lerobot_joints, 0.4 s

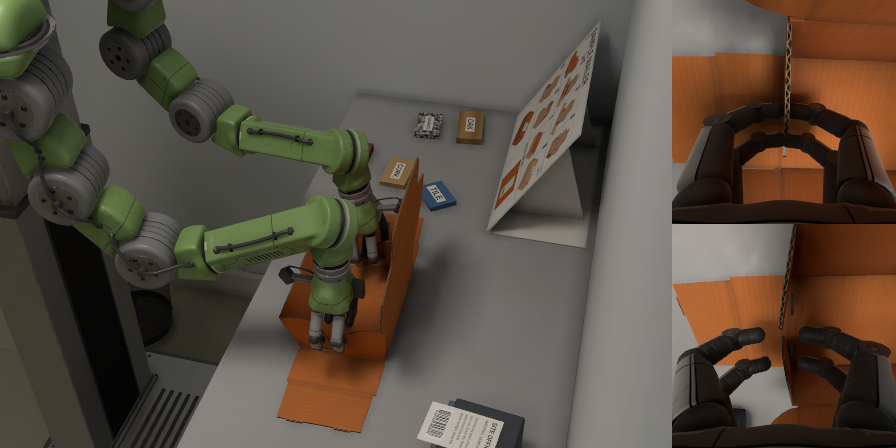R joints -9 10 16 85 122 146 39, 510 -128 60, 0 0 -100, -4 100 0, 32, tips 19 -26 130, 18 22 130, -18 23 131, -18 -23 131. L joints -13 -18 57 58 29 -103 138, 514 112 21, 21 1 -98, 4 -100 0, 0, tips 19 8 130, 18 -6 131, -18 -5 130, -18 4 129. Torso joints 726. Base. Camera 876 -1179 1253, -24 72 -65, 96 28 -4
{"right_j1.pos": -9.1, "right_j2.pos": 10.3, "right_j3.pos": 16.1, "right_j4.pos": 85.3, "right_j5.pos": 121.7, "right_j6.pos": 146.0, "right_j7.pos": 38.6, "right_grip.pos": 26, "right_thumb_x.pos": 18.6, "right_thumb_y.pos": -25.9, "right_thumb_z.pos": 130.5, "right_index_x.pos": 18.4, "right_index_y.pos": 22.5, "right_index_z.pos": 130.4, "right_middle_x.pos": -18.4, "right_middle_y.pos": 22.7, "right_middle_z.pos": 130.6, "right_ring_x.pos": -18.4, "right_ring_y.pos": -22.8, "right_ring_z.pos": 130.5, "left_j1.pos": -12.9, "left_j2.pos": -17.7, "left_j3.pos": 57.3, "left_j4.pos": 57.6, "left_j5.pos": 29.4, "left_j6.pos": -103.4, "left_j7.pos": 137.5, "left_grip.pos": 0, "left_thumb_x.pos": 18.9, "left_thumb_y.pos": 7.7, "left_thumb_z.pos": 129.9, "left_index_x.pos": 18.4, "left_index_y.pos": -6.0, "left_index_z.pos": 130.7, "left_middle_x.pos": -18.4, "left_middle_y.pos": -5.3, "left_middle_z.pos": 129.6, "left_ring_x.pos": -18.4, "left_ring_y.pos": 4.3, "left_ring_z.pos": 129.4, "t1.pos": 725.8, "forward.pos": 0.0, "left.pos": 0.0, "turn_left.pos": 0.0}

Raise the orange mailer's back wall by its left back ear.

{"right_j1.pos": -9.3, "right_j2.pos": 11.4, "right_j3.pos": 11.8, "right_j4.pos": 84.9, "right_j5.pos": 127.5, "right_j6.pos": 138.2, "right_j7.pos": 44.7, "right_grip.pos": 16, "right_thumb_x.pos": 18.6, "right_thumb_y.pos": -20.4, "right_thumb_z.pos": 129.6, "right_index_x.pos": 18.4, "right_index_y.pos": 17.8, "right_index_z.pos": 128.4, "right_middle_x.pos": -18.4, "right_middle_y.pos": 17.5, "right_middle_z.pos": 128.5, "right_ring_x.pos": -18.4, "right_ring_y.pos": -17.7, "right_ring_z.pos": 128.6, "left_j1.pos": -12.7, "left_j2.pos": -17.3, "left_j3.pos": 56.9, "left_j4.pos": 57.0, "left_j5.pos": 29.7, "left_j6.pos": -103.5, "left_j7.pos": 137.4, "left_grip.pos": 0, "left_thumb_x.pos": 18.6, "left_thumb_y.pos": -11.3, "left_thumb_z.pos": 114.9, "left_index_x.pos": 18.4, "left_index_y.pos": 23.8, "left_index_z.pos": 102.2, "left_middle_x.pos": -18.4, "left_middle_y.pos": 22.8, "left_middle_z.pos": 104.6, "left_ring_x.pos": -18.4, "left_ring_y.pos": -23.6, "left_ring_z.pos": 104.6, "t1.pos": 725.6, "forward.pos": 0.0, "left.pos": 0.0, "turn_left.pos": 0.0}
